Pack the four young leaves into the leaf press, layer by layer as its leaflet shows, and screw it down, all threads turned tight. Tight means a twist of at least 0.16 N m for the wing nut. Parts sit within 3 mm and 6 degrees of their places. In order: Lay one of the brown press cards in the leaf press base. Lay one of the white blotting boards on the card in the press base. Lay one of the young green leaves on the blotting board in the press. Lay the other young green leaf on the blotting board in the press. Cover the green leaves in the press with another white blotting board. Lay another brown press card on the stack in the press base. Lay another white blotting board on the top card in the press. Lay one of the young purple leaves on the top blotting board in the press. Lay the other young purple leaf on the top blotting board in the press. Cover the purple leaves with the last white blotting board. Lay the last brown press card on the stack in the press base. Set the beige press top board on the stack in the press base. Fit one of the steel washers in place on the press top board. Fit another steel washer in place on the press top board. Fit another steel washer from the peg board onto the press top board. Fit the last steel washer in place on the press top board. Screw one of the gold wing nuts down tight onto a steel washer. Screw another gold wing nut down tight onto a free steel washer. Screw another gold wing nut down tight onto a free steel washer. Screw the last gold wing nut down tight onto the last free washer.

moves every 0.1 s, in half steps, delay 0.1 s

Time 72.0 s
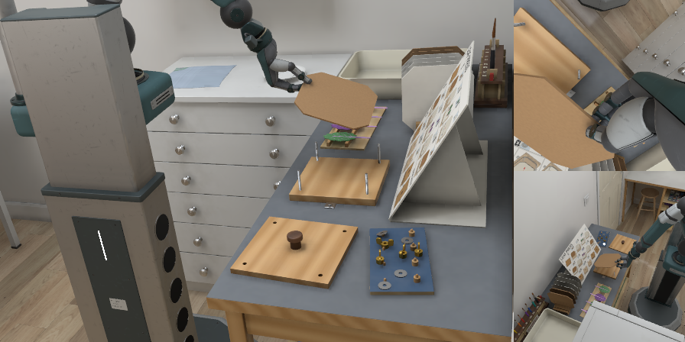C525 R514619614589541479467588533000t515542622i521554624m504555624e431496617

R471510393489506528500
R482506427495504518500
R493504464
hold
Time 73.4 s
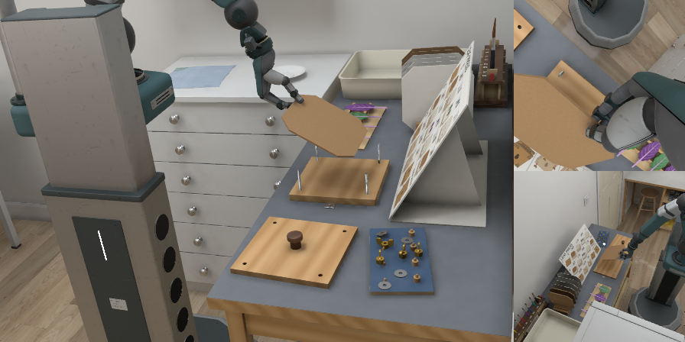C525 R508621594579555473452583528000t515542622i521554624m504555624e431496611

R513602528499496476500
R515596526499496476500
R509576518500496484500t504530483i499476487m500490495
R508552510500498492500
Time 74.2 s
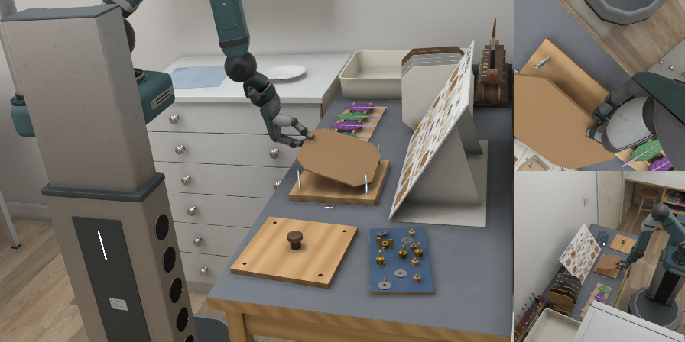C525 R513647599589539475467591526000t515542622i520554624m504555624e462514610

R494534502499502480500
R492530502499502478500t503523489i499481491m501492497
R494520502t501508497i500493498m500497499
R496506502500500494500t500499500i499501500m500501500
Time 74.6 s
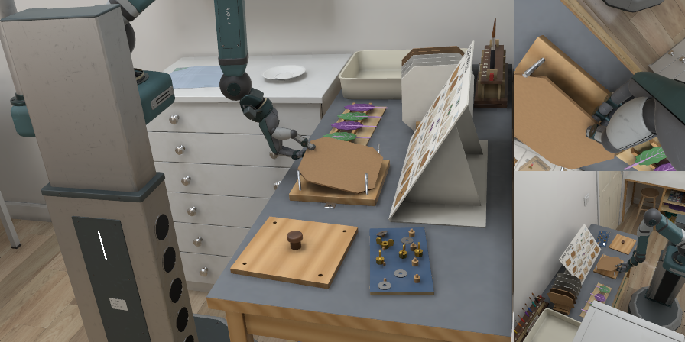C525 R513655599592528474479594526000t515542622i521554624m504555624e471524609

Rt500497500i499503500m500503499
Ri499503499
hold
Ri499501500
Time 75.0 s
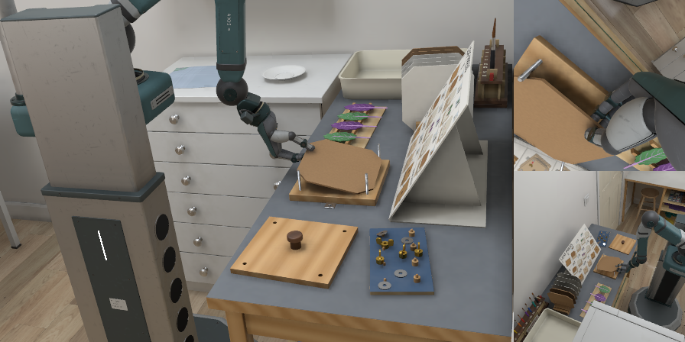C525 R512656599593525474481595526004t515539623i521557625m504558624e472526609

R500500500
hold
Ri500499500
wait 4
R500500502
hold
hold
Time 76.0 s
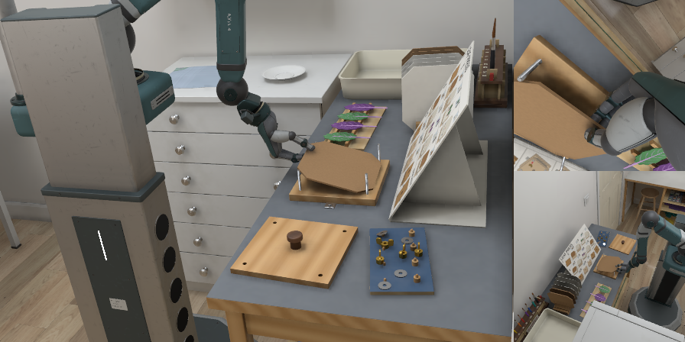C525 R512656599593525474481595526005t515538623i520557624m504559624e472526609

hold
R498508500500500506500
R498514500500500510500
R498516502500500512500
R496516502500500512500
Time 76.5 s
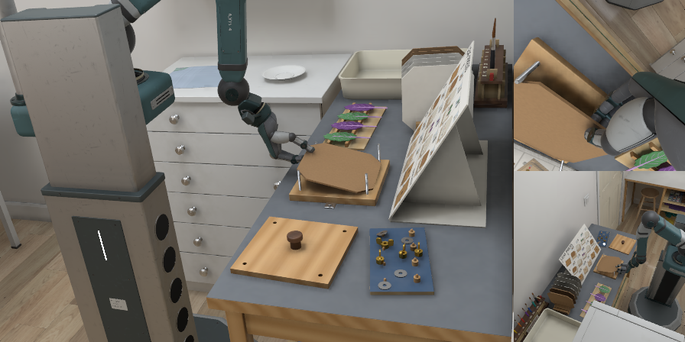C525 R512657599592529474478594526005t515538623i520557624m504559624e472526609

R488510504500500510500
R482502507500498506500
R478498509500498508500
R476498509500498510500
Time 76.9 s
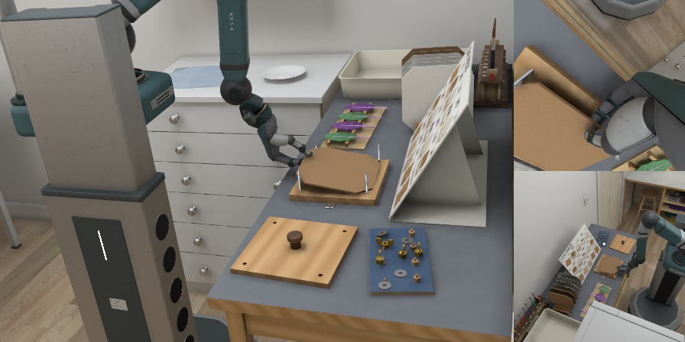C525 R510660600590535475472592526005t515538623i520557624m504559624e472526610

R478490509502498516500
R478478509503498520500t500498500i500501500
R484458506503500526500t500497501i501502501m500501501
R490444504501500528500t500496501
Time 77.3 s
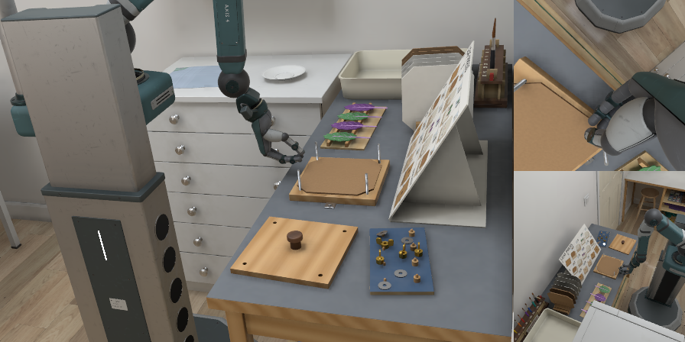C525 R505658602586544476462589526005t515538623i520557624m504559624e468520611

R494434502501498530500t500497501i501502500
R494438502501498528500t500498501i500501500
R498460502501500518500i500501500
hold
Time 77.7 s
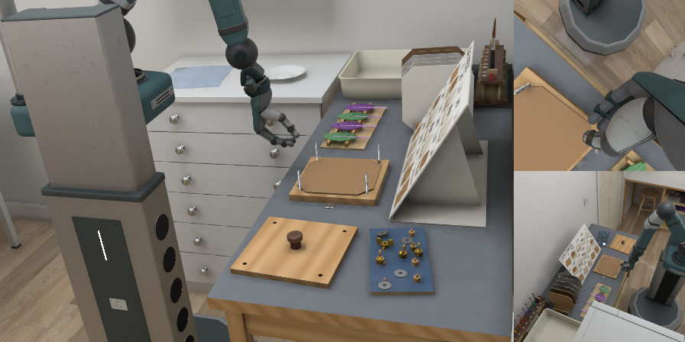C525 R502646603576561478445579527010t515534624i521559625m504560625e453507612

hold
R500500498
B499500500
Rt500499500 B490500500
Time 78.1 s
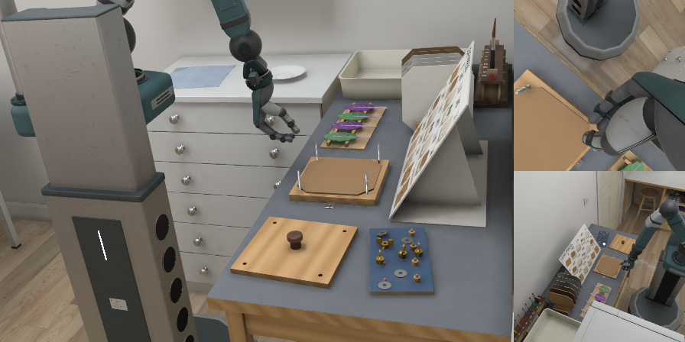C525 R502645603574563478442577527011t515534624i521560625m504560625e451506612

B475500500
B460500500
B453500500
B454500501
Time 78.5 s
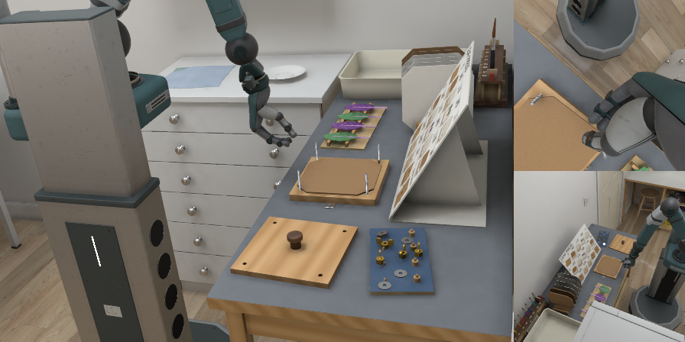C525 R500645597574563477442577527012t515533624i521560625m504560625e448506604

R502500504 B465500501
B481500501
hold
hold
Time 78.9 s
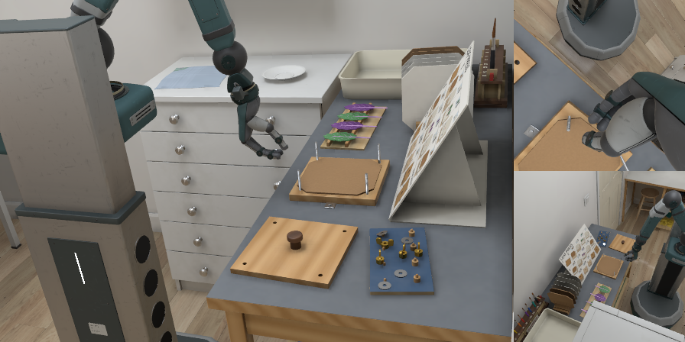C525 R494644580574563478443577527012t515533624i521560625m504560625e443506590

hold
hold
hold
hold
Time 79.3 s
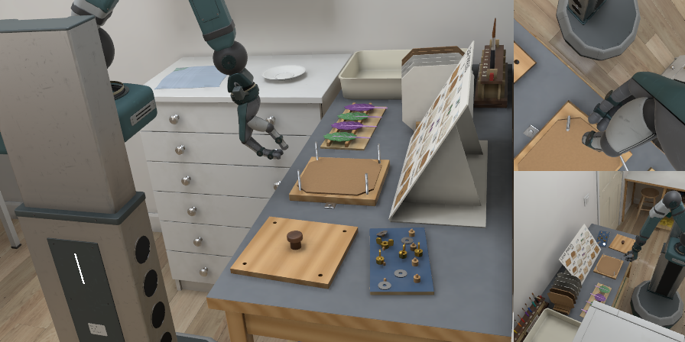C525 R494644581574563478442577527012t515533624i521560625m504560625e443506590

R517496521504506486500i500501500m500501500
R531492539507510474500
R538490551509512468500
R540490551513512466500
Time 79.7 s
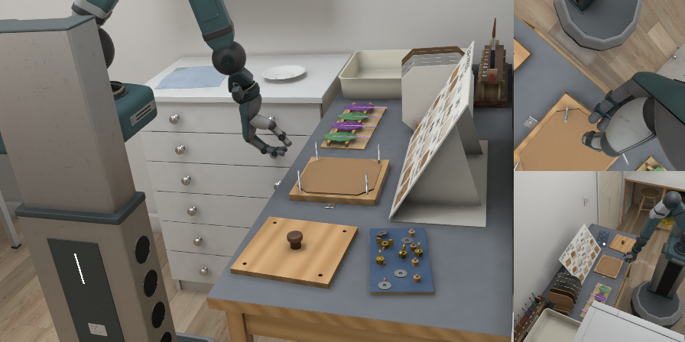C525 R498643584579557476451581531013t515533624i521561625m504560625e444506592

R540490551515512468500
R540490551517512467500
R538488553519512469500
R538490551521510469500
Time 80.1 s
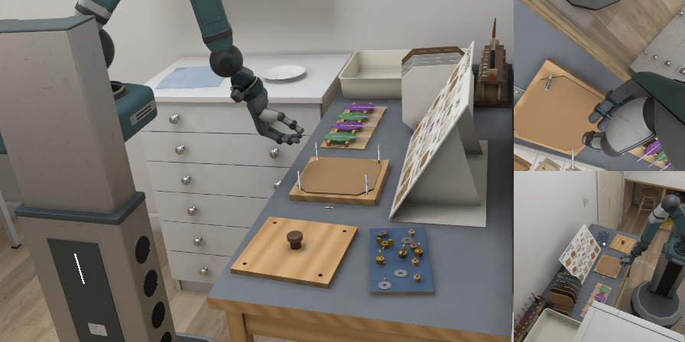C525 R505641593587542474470586541013t515533624i521561625m504561625e447508597

R538490551521510471500
R538490549523508471500
R538490549525508473500
R536490549527508473500
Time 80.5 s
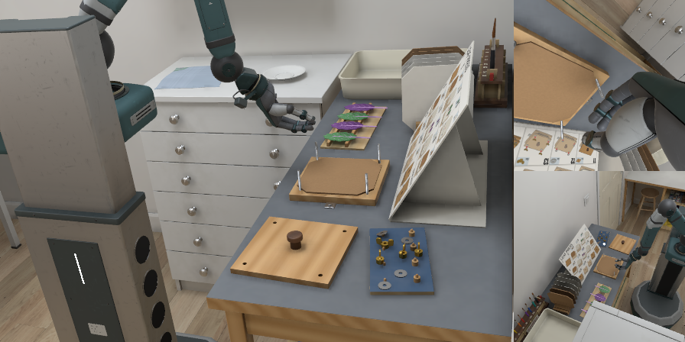C525 R515638603592526471495582557013t515533624i521561625m504561625e451512602

R535490547527506475500
R535490547527506475500
R535490545529506475500
R535490545529504477500
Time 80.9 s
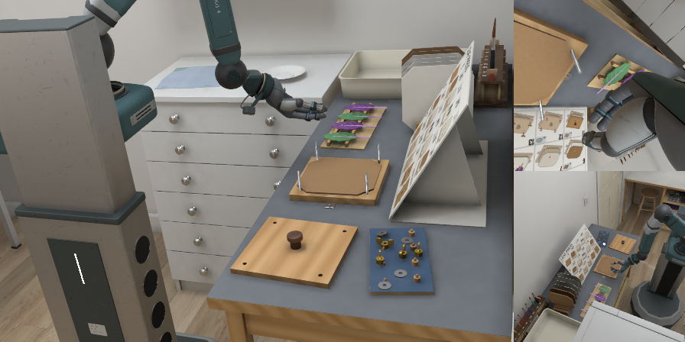C525 R522636612594515470512569572013t515533624i521561625m504561625e456518607

R533490545529502477500
R533490545529502479500
R533490543531502479500
R535490543531500479500
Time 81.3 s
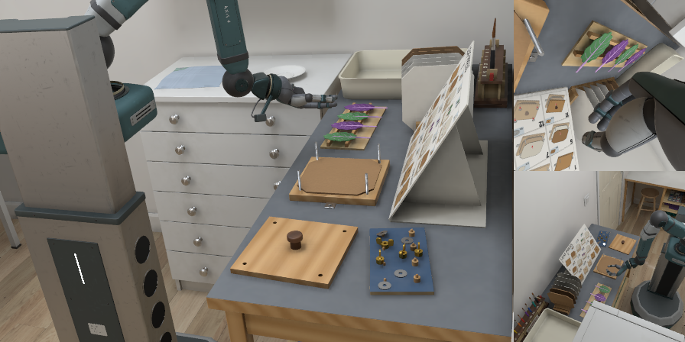C525 R530633621595506469524549584013t515533624i521561625m504561625e461525611

R533490543531500479500
R535490545531498481500
R537492547531498481500
R542496551531496483500
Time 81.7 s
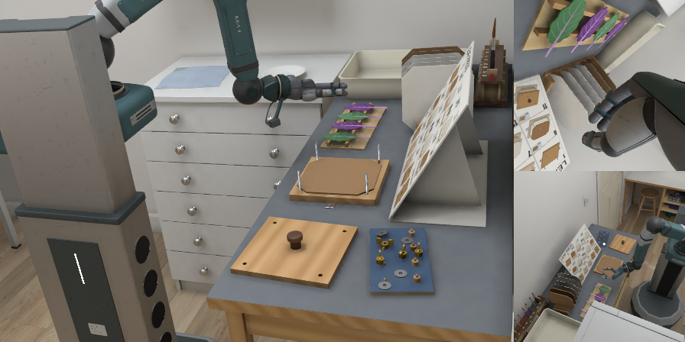C525 R538631630595500469530525592013t515533624i521561625m504561625e465532616

R552504562528494485500
R560514574522492487500
R568528572512492492500
R574540558
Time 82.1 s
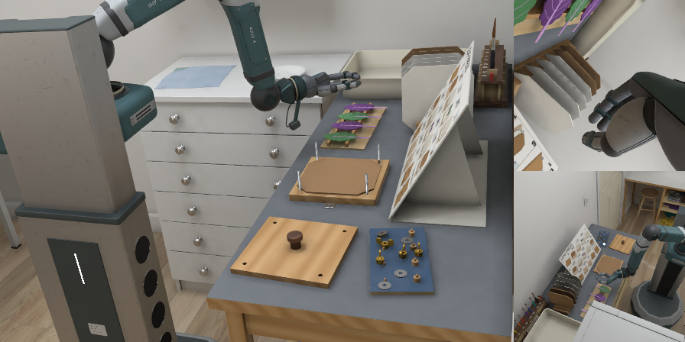C525 R549631642596495472528502596013t515533624i521561625m504561625e469543621

R575546532500500500500
R570544508500502502500
R544528499500502502500
R516510501
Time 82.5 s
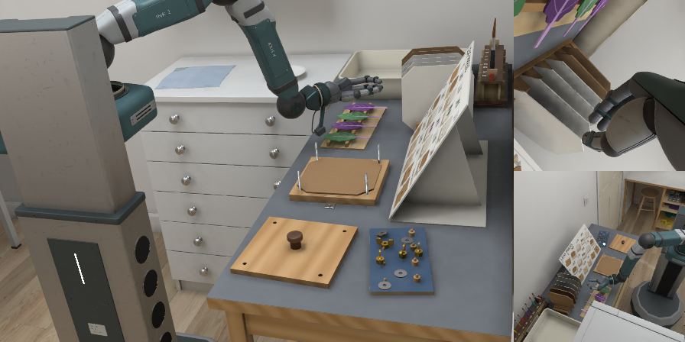C525 R562639649596494473527500596013t515533624i521561625m504561625e473557623

hold
hold
hold
hold
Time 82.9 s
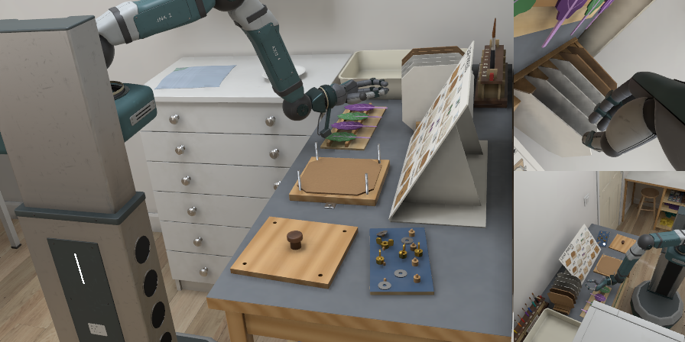C525 R566641649596494472528500596013t515533624i521561625m504561625e474559623

hold
hold
R500502500
hold
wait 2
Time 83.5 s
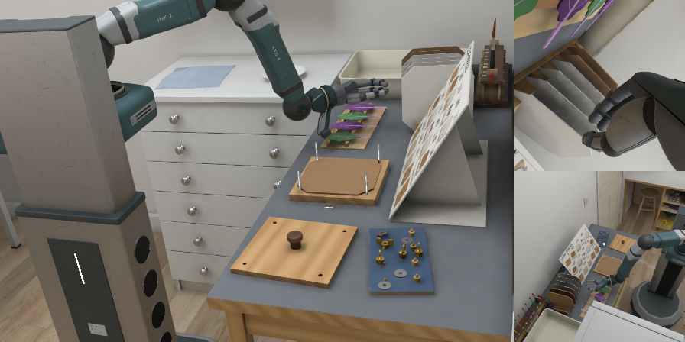C525 R566641649596494472528500596013t515533624i521561625m504561625e474559623

R530496497498502502500
R558494494498504502500
R566496492500504502500
R554500490500504502500
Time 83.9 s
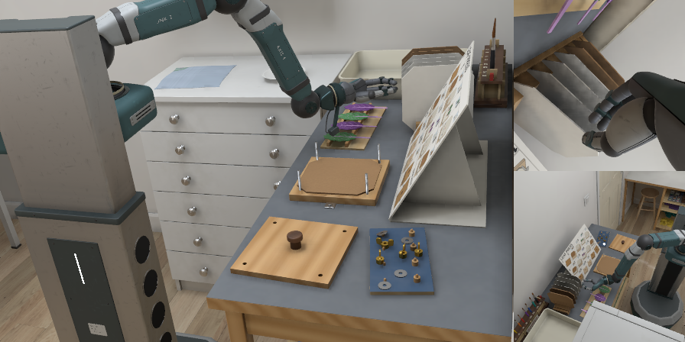C525 R574640648595495471530501596013t515533624i521561625m504561625e475561622

R530500495
hold
R500500500500500500500m501500501
Rt500504500i500496500m500496501
Rt501509498i500495499m500498500
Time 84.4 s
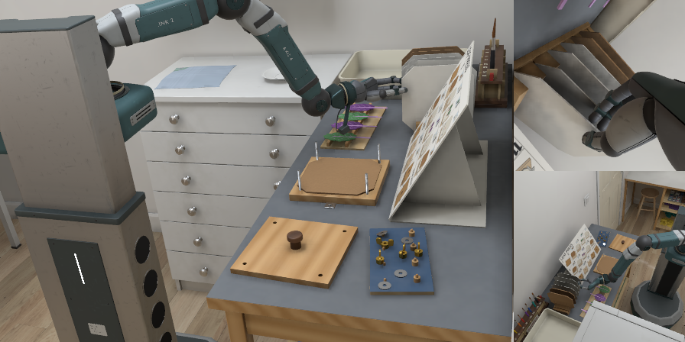C525 R579640647595495469531501595013t515533624i521561625m504561625e476564620

Rt502521493i500487496m500494497
Rt503528487i499482492m501491495
Rt500499500i500501500m500499500
R500500504t501511495i499493497m500497499
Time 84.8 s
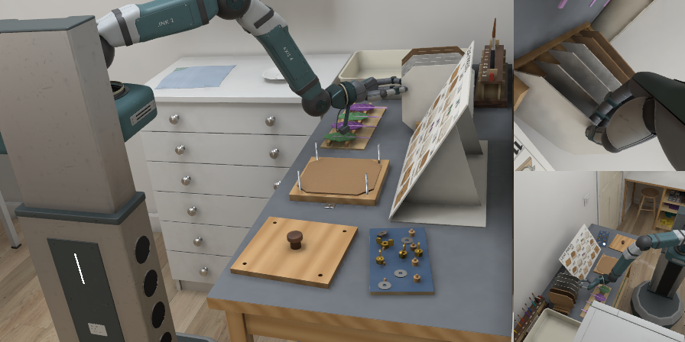C525 R579640646595495469531501595000t516542622i521554624m504555623e476564620

R500500504t503525487i499484492m500493497
Rt505532482i499480490m501491495
Rm501491496
Rt505530483
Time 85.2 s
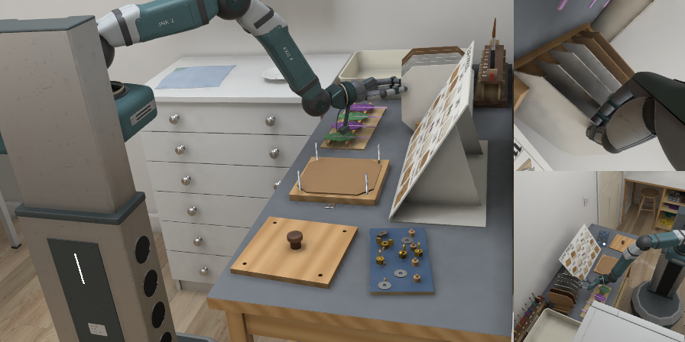C525 R579641647595495469531501595000t515542622i518553623m504554623e476564620

hold
R502496502
R502474502
R498448500
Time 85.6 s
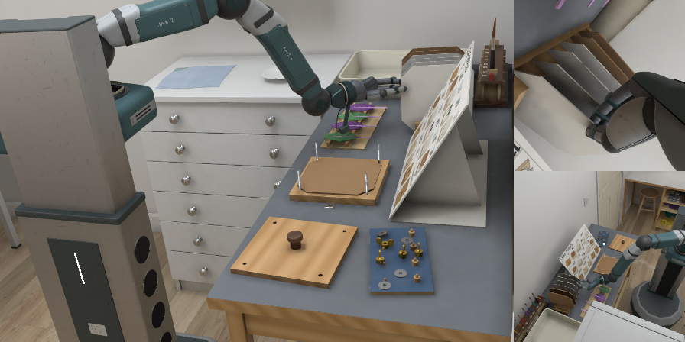C525 R579640647595495469531501595000t516542622i520553623m505554624e476563621

R484432501498500500500
R466432505494498502500
R440438512488494504500
R416444517484492506500i499480490m500490495
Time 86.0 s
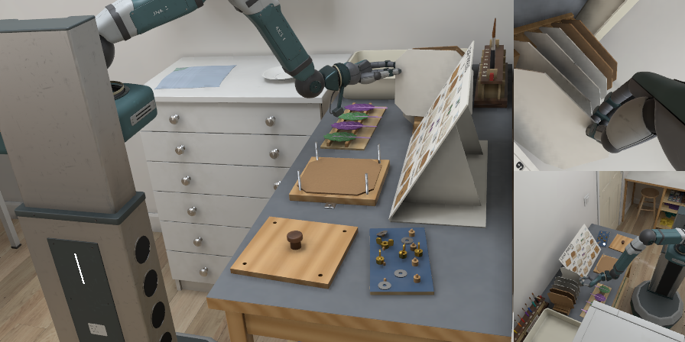C525 R574627649596496471529504596000t516543622i521554624m505554624e472551620

R402448517482490507500
R399450519482490505500
R400450517480488505500
R400450513478488507500
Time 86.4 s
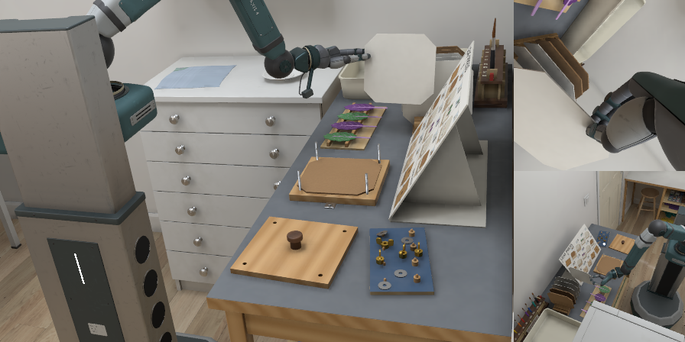C525 R554616653598497478522517596000t516543622i521554624m506554624e462532622

R402456497474490509500
R407466479470492509500
R425482456466496511500
R444496438464498513500
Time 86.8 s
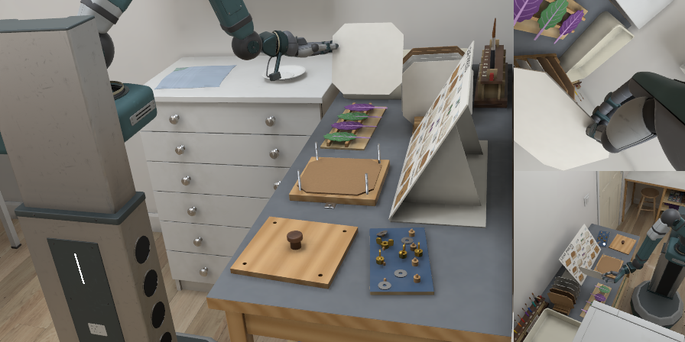C525 R534608652599499486514537592000t516543622i521554624m506554624e448515619

R457506421462502515500
R465510413462504515500
R467514411464504515500
R469514409467504517500
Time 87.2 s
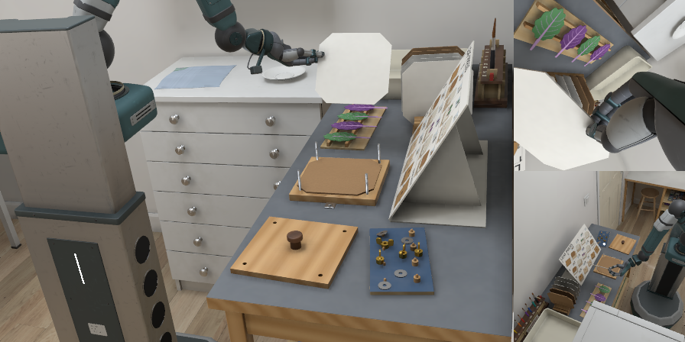C525 R525609637599506484509560579000t516543622i521554624m506554624e439506612

R469514407467504519500
R467514405467502521500t504528484m499489494
R467514405467502523500
R467514403469502525500
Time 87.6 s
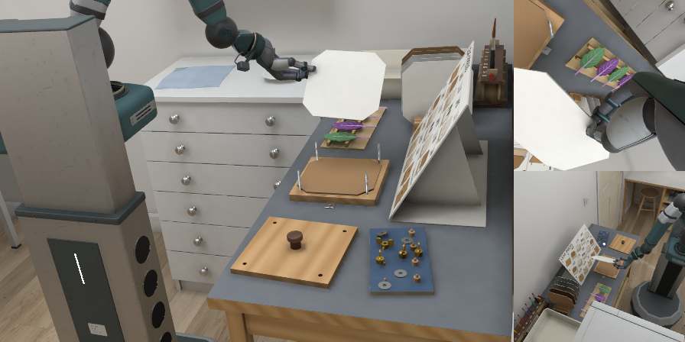C525 R518612619597514481501578563000t516543622i521554624m505554624e433501604

R467514401471502527500
R465514399471502529500
R465512395473502529500
R465512393475502531500
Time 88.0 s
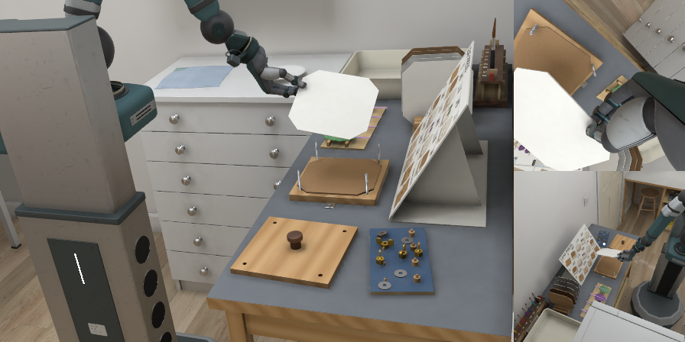C525 R510616600593528477485588546000t516543622i520554624m504553624e426497597

R465514391479502535500
R464514389481502535500
R462514387485502536500
R463514391489502534500
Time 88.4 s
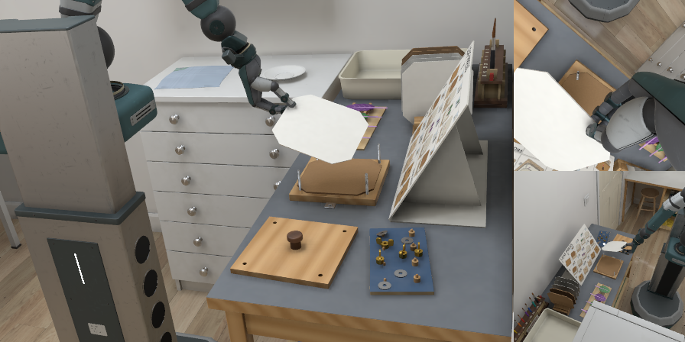C525 R502619579585545471465587533000t516543622i520554624m504553624e422496592

R476508425495500522500
R491504464498500510500
hold
hold
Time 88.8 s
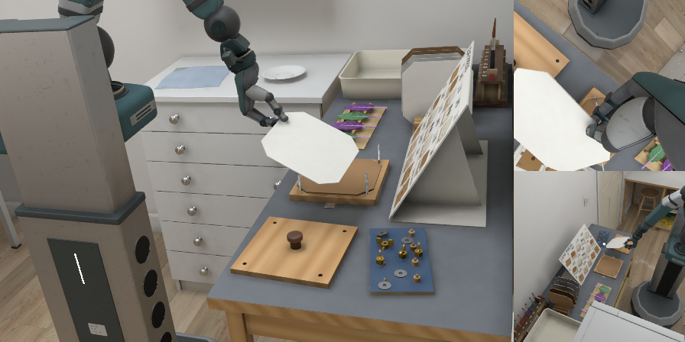C525 R498621568578555470453583530000t516543622i520554624m504553624e422496588

Rt503528485i499479489m501491495
hold
R500500496500500500500
R500500494
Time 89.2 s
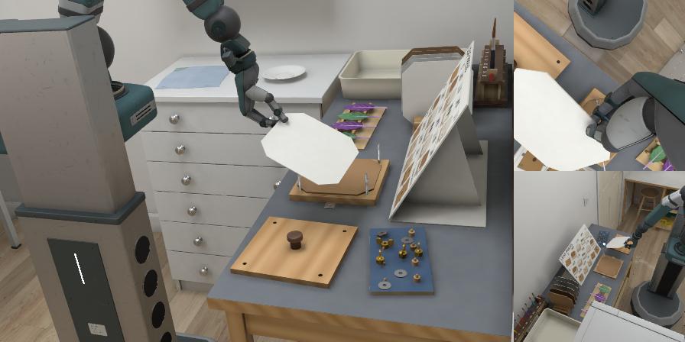C525 R498621567578555469453583530000t516543622i521554624m505554624e422496588

hold
hold
hold
Rm500490494 B503500500
B515500500
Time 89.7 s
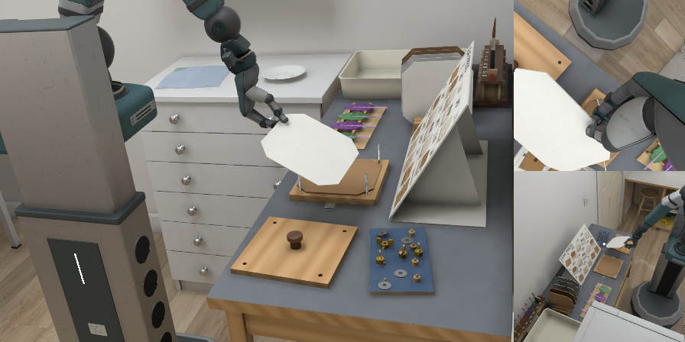C525 R498621567577555469453583530000t516543622i521554624m505554624e422496588

B531500500
B545500500
B552500500
B552500500
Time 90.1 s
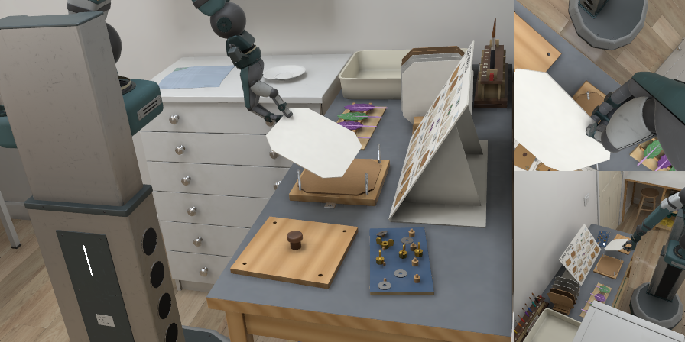C525 R502621577578555469453583530000t516543622i521554624m505553624e426496598

B545500500
B530500500
B513500500
hold
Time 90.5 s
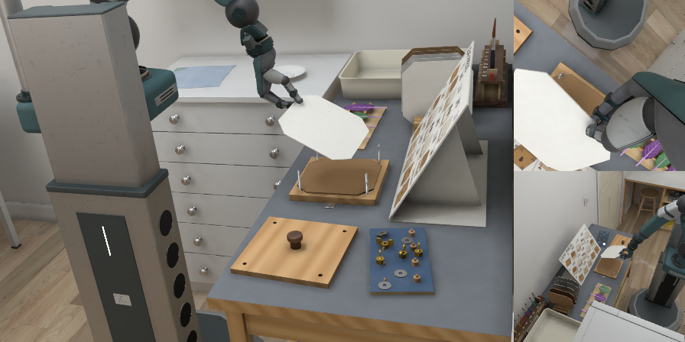C525 R508621595577555469453583530000t516543622i521554624m505553624e432496615

hold
hold
hold
hold
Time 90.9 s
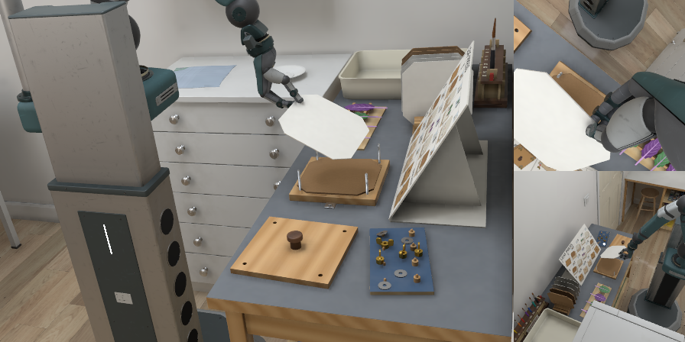C525 R508621595577555469453583530000t516543622i521554624m505553624e432496616

hold
hold
R502506502
R506540512498492494500
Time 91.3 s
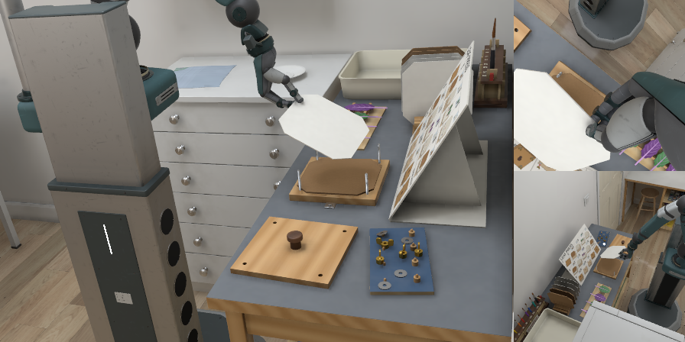C525 R508621595577555469453583530000t516543622i521554624m505553624e432496616

R513578522494486486500
R515596526494484484500
R517592524494484486500t503527485i499479488
R510570516496490492500
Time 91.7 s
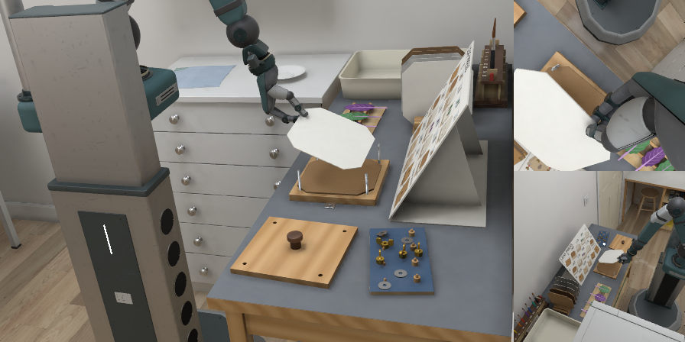C525 R511634598583549474457587524000t516543622i521554624m505553624e446502614

R508550508498494496500
R508540502
R510538498500500498500
R504536498500500492500
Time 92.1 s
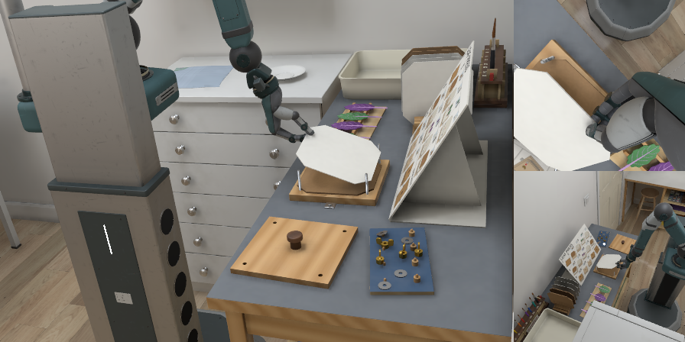C525 R513646600586545477459589520000t516543622i520554624m505553624e459511613

R498534500498500486500
R492532502497500482500
R492530504499502480500t502521490i499484492m500492496
R494520502500502486500t501507498i500494498m500497499
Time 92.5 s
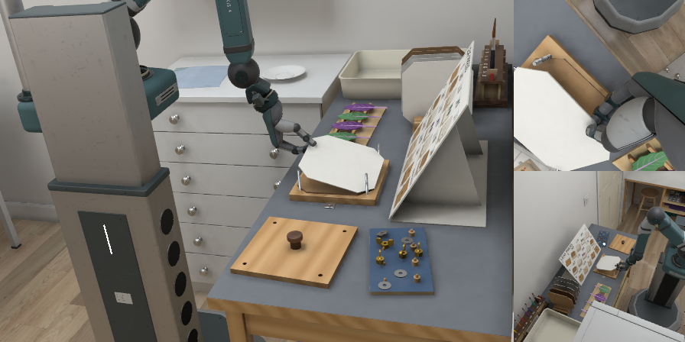C525 R513653600590537476467592519000t516543622i520554624m505553624e467518612

Rt500499500i501501500m500501500
Rt501497500i502503500m500503500
Ri501502500
hold
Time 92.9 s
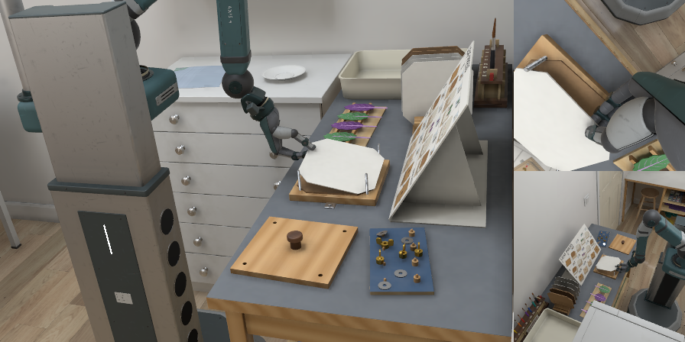C525 R513655600592531475473594519000t516541623i520556624m505555624e471522611

Ri501500500
Ri500498500
hold
Ri500499500
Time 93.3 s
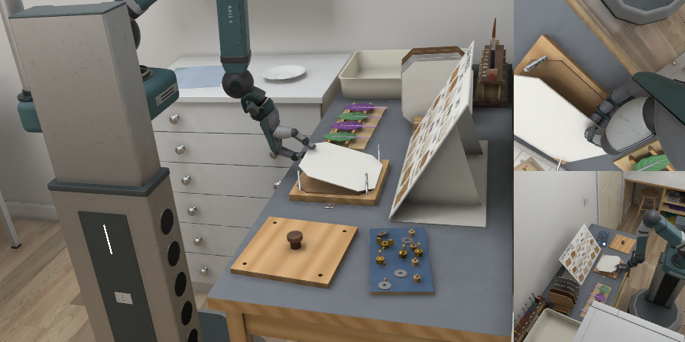C525 R513655600592532475473594519002t516540622i520556624m505557624e471522612

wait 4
R500498504
hold
hold
hold
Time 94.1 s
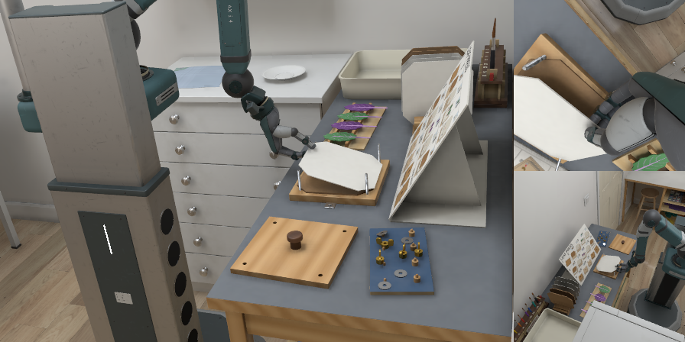C525 R513655600592532476473594519002t516539622i520555624m505557624e471522612

R498510500500500504500
R498518502502500510500
R498522502502500512500
R496518502502500512500
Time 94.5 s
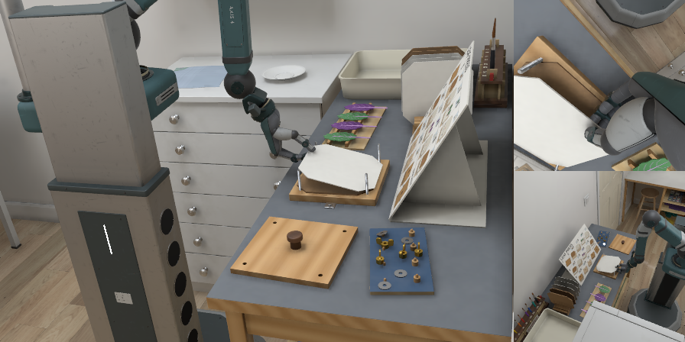C525 R513657601590536476469593520002t516539622i520555624m505557624e471523612

R488512504500498510500
R482504507500498506500
R478500509500498506500
R478496509502500510500
